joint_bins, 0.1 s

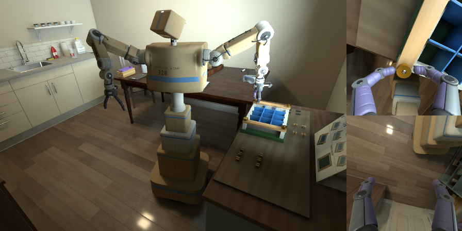R joints -38 136 19 129 -46 9 67, 295 -367 148, 0 0 -100, 0 100 0, 126, tips 0 -74 146, 0 74 147. L joints 3 124 -121 119 25 8 -95, -88 577 95, 0 0 -100, 99 17 0, 36, tips 0 27 130, 0 -26 131. Torso joints 520. Base. Camera 1261 384 713, -82 -28 -49, -29 96 -6

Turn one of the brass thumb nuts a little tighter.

128 128 128 128 128 128 128 255 128 128 128 128 128 128 128 128 128 128 128 128 128 55 128 121 129 128 133 129 128 128 128 128
